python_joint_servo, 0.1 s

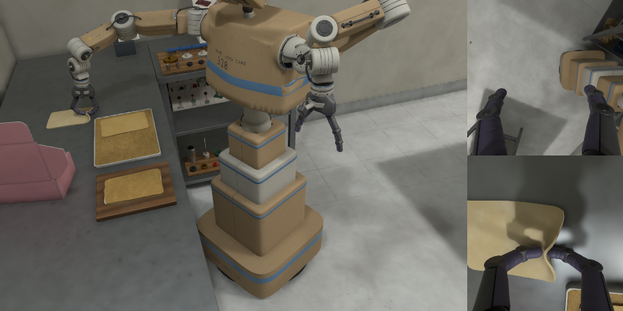R joints 98 46 -124 47 -64 18 -51, 475 -561 3, 11 -8 -99, -83 54 -14, 6, tips 0 -12 130, 0 11 130. L joints 19 132 -4 132 -71 40 -140, 213 458 216, 0 0 -100, 0 -100 0, 126, tips 0 75 146, 0 -74 147. Torso joints 451. Base. Camera 1035 1027 904, -52 -60 -60, -72 69 -6
right.servo_j([1.715, 0.804, -2.168, 0.813, -1.112, 0.320, -0.893])
right.gripper.move(0.006)
right.move_thumb(0.000, -0.012, 0.130)
right.move_index(0.000, 0.011, 0.130)
left.servo_j([0.334, 2.310, -0.076, 2.299, -1.239, 0.695, -2.437])
left.gripper.move(0.126)
left.move_thumb(0.000, 0.075, 0.146)
left.move_index(0.000, -0.074, 0.147)
torso.move(0.451)
base.move(0.000, 0.000, 0.000)

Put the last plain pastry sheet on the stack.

right.servo_j([1.717, 0.811, -2.164, 0.827, -1.114, 0.312, -0.888])
right.gripper.move(0.000)
right.move_thumb(0.000, -0.008, 0.130)
right.move_index(0.000, 0.006, 0.130)
